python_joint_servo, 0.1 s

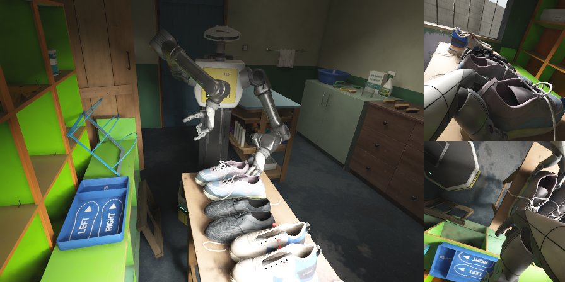R joints 115 37 -117 86 -70 79 153, 562 -156 430, -3 -87 -50, 9 49 -86, 58, tips 10 0 134, 16 102 135, 7 47 80, -11 43 71. L joints 20 28 -30 108 35 -47 64, 647 79 237, 6 -77 -63, -100 -7 -2, 66, tips 11 -7 134, 28 -89 135, 9 -90 135, -10 -93 131. Torso joints 685. Base. Camera 1611 -123 869, -90 6 -43, 4 100 5
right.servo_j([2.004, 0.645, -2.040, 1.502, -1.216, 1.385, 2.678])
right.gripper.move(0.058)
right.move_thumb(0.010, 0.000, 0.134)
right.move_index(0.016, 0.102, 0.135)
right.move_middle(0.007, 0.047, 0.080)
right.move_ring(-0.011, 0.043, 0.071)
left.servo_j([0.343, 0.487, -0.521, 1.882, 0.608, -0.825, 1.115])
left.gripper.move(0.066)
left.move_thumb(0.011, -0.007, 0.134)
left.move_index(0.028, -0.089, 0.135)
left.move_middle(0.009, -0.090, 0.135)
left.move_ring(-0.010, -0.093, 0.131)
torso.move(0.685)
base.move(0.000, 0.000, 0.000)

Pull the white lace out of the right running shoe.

right.servo_j([1.955, 0.723, -1.987, 1.497, -1.207, 1.285, 2.603])
right.move_middle(0.007, 0.048, 0.080)
left.servo_j([0.334, 0.487, -0.528, 1.854, 0.615, -0.813, 1.099])
left.gripper.move(0.051)
left.move_thumb(0.017, -0.057, 0.122)
left.move_index(0.023, -0.059, 0.129)
left.move_middle(0.006, -0.071, 0.131)
left.move_ring(-0.011, -0.086, 0.131)
torso.move(0.684)
